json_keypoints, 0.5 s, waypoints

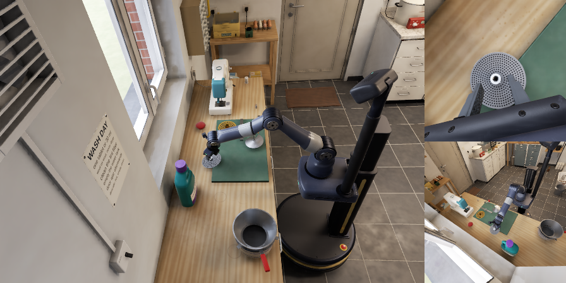R 711 -10 70, 23 -25 -94, -48 -87 12, 46. Base. Camera 374 1144 1371, 19 -69 -70, -98 -16 -10
{"arm": {"points": [683.6, 21.0, 182.8, 726.5, 19.2, 66.0, 694.8, -38.3, 73.9]}, "base": [0.0, 0.0, 0.000]}

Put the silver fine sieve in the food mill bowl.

{"arm": {"points": [689.0, 12.7, 151.5, 733.0, 10.2, 35.1, 701.2, -47.2, 43.1]}}
